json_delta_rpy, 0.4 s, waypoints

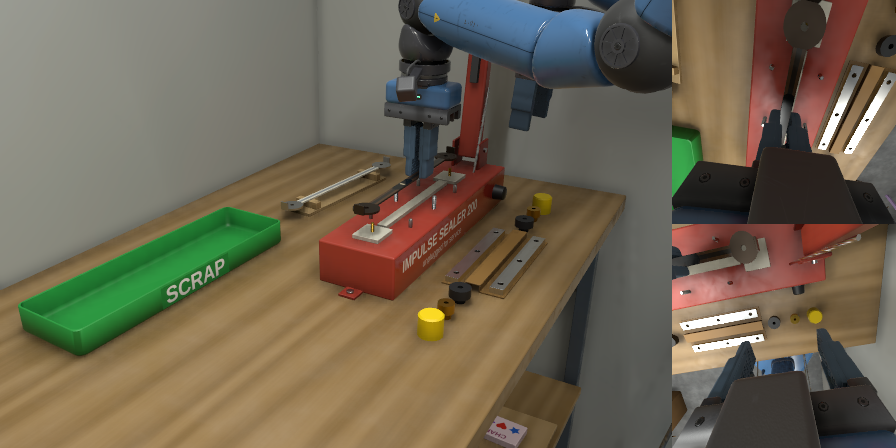R 423 -103 172, 8 0 -100, 2 -100 0, 75. L 535 25 109, 1 0 -100, -100 -2 -1, 11. Camera 122 881 428, 50 -77 -40, -84 -54 -1

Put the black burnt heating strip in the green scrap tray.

{"right": {"position": {"x": -0.2, "y": 0.3, "z": 0.0}}, "left": {"position": {"x": 65.8, "y": 83.6, "z": 82.9}, "rotation": {"roll": 0.2, "pitch": -6.8, "yaw": -1.0}, "grip": 0.00}}
